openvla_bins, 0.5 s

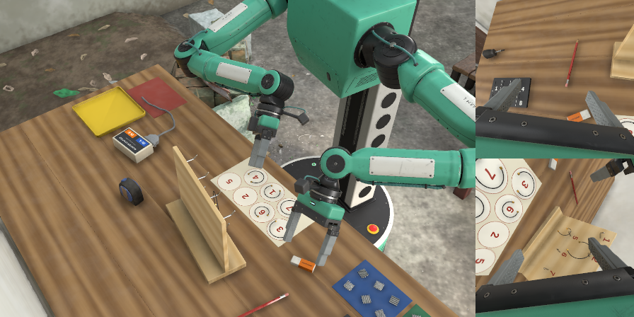R 47 11 1249, -26 96 -1, 10 1 -100, 110. L 151 203 1089, -32 94 14, -51 -30 81, 110. Camera 1081, -2 -70 -71

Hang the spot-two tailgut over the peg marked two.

128 125 129 128 128 128 255 128 128 128 128 128 128 255
